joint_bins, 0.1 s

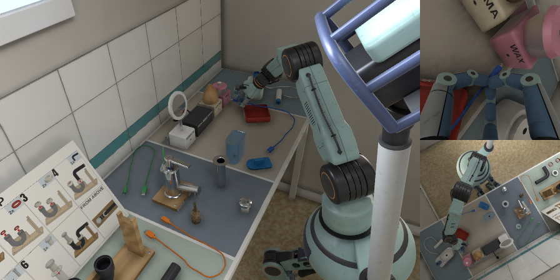R joints 68 40 83 64 40 -28, 342 -600 35, 57 -24 -79, 1 -95 30, 0, tips 0 -10 133, 5 3 131, -8 6 134. Torso joints 147. Base. Camera 198 724 855, 17 -77 -62, -98 -19 -3

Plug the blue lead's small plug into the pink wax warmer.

127 128 127 126 127 131 0 128 128 128 128 128 128 128 128 128 128 128 128 128
